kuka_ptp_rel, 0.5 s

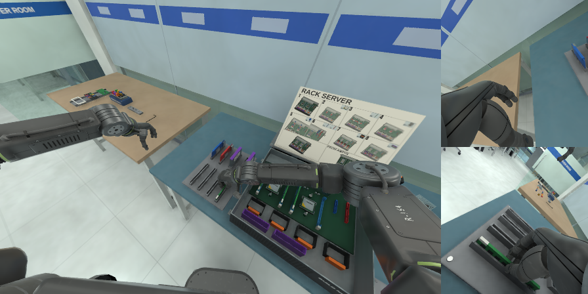R joints 71 28 -106 97 51 -33 28, 468 16 30, 0 1 -100, 50 86 0, 0, tips 12 32 104, 20 45 105, 4 45 105, -8 28 55, -17 33 46. L joints 108 70 -118 108 64 -50 50, 546 331 216, 0 0 -100, -100 -1 0, 58, tips 13 -4 105, 20 -75 105, 6 -74 105, -8 -34 56, -18 -33 50. Torso joints 772. Base. Camera 134 8 637, 69 6 -72, 8 -100 0

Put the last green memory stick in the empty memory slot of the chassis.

R: PTP_REL {A1 10.33, A2 8.91, A3 -0.12, A4 15.05, A5 9.18, A6 -4.21, A7 -4.53}
L: PTP_REL {A1 0.07, A2 0.03, A3 0.02, A4 0.07, A5 0.02, A6 -0.08, A7 -0.01}
L: GRIP(57.9)
